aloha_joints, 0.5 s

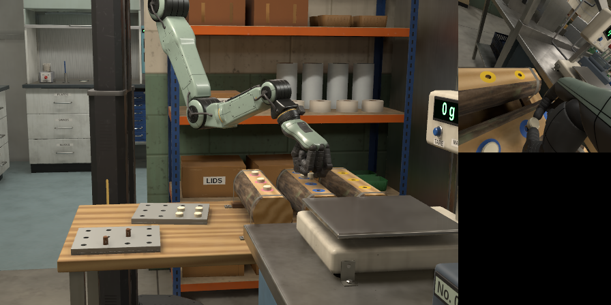R joints 50 25 87 2 -75 -3, 519 -491 931, -1 0 -100, 68 -74 0, 7, tips 22 36 129, 24 72 131, 8 53 79, -13 51 70. Torso joints 705. Base. Camera 294 -2102 1302, 0 98 -18, 100 0 1
[0.879, 0.437, 1.520, 0.029, -1.314, -0.052, 0.06, 0.022, 0.036, 0.129, 0.024, 0.072, 0.131, 0.008, 0.053, 0.079, -0.013, 0.051, 0.070, 0.705, 0.000, 0.000, 0.000]

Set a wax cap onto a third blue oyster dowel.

[0.882, 0.430, 1.495, 0.031, -1.281, -0.056, 0.03, 0.022, 0.038, 0.128, 0.024, 0.069, 0.129, 0.008, 0.053, 0.082, -0.013, 0.049, 0.073, 0.705, 0.000, 0.000, 0.000]
